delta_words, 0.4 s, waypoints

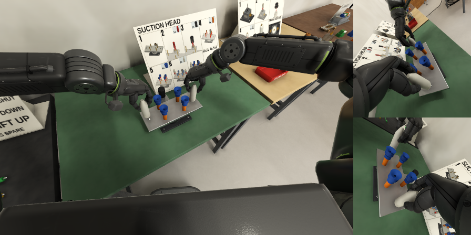R 68 385 386, -2 100 -1, -97 -1 26, 20, tips 13 21 105, 20 55 106, 5 53 105, -8 36 47, -18 35 43. L -114 354 285, -1 100 0, -71 -1 -70, 19, tips 13 -20 104, 20 -53 105, 6 -49 105, -8 -34 48, -18 -34 44. Base. Camera 510, 0 84 55, 100 0 0

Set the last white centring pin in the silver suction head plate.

R down 2 tipaway 0 close 15t501516496i499491497m500493497r500499501l501499501 L right 4 down 5 tipright 1 close 15t501488497i499506498m500506497r499499499l500500500 B500500500
